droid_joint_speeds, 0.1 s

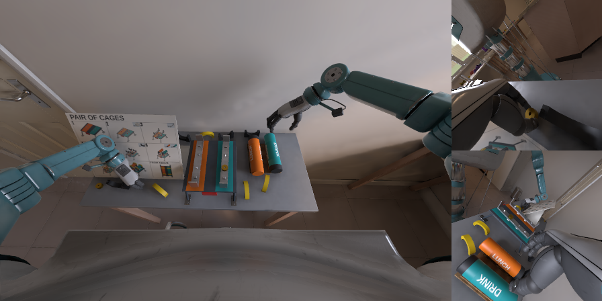R joints 79 44 -89 73 119 -64 -74, 507 -221 993, 0 0 -100, -1 100 0, 64, tips 15 7 124, 24 86 125, 7 86 125. L joints 45 50 -71 55 106 -81 -136, 343 393 795, 0 0 -100, 63 78 0, 10, tips 15 -29 124, 15 -64 125, 6 -44 72. Torso joints 404. Base. Head 0 57. Camera 109 0 1447, 54 0 -84, 0 -100 0

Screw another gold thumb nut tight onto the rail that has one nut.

[0.00, 0.00, 0.00, 0.00, 0.00, 0.00, 0.00, 0.34, 0.000, 0.000, 0.000, 0.000, 0.000, 0.000, 0.000, 0.000, 0.000, 0.00, 0.00, 0.00, 0.00, 0.00, 0.00, 0.00, 1.00, 0.000, 0.000, 0.000, 0.000, 0.000, 0.000, 0.000, 0.000, -0.010, 0.000, 0.000, 0.000, 0.00, 0.00, 0.00]
